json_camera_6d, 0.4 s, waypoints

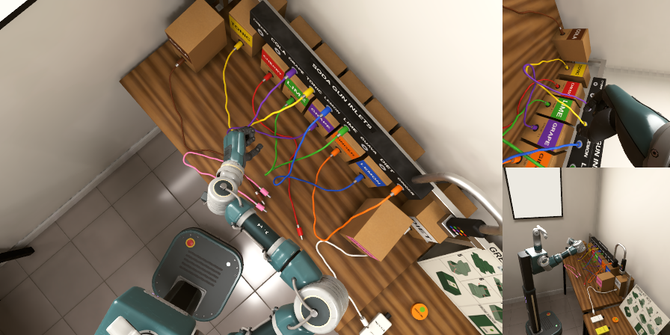R 10 -76 1034, 69 -29 67, -45 -89 8, 16, tips 15 25 124, 15 69 126, 7 43 74, -9 40 66, -21 39 59. Base. Camera 1338, 1 -9 -100
{"arm": {"position": [0.010, -0.076, 1.034], "rotation": [-0.572, 0.356, 0.739, -0.450, -0.889, 0.080], "gripper": 0.016, "thumb": [0.015, 0.025, 0.124], "index": [0.015, 0.069, 0.126], "middle": [0.007, 0.043, 0.074], "ring": [-0.009, 0.040, 0.066], "little": [-0.021, 0.039, 0.059]}, "base": [0.000, 0.000, 0.000]}

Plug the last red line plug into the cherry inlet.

{"arm": {"position": [-0.036, -0.119, 1.049], "rotation": [-0.559, 0.334, 0.759, -0.431, -0.899, 0.078], "gripper": 0.016, "thumb": [0.015, 0.025, 0.125], "index": [0.015, 0.069, 0.125], "middle": [0.006, 0.043, 0.074], "ring": [-0.010, 0.040, 0.066], "little": [-0.021, 0.039, 0.059]}, "base": [0.000, 0.001, 0.001]}
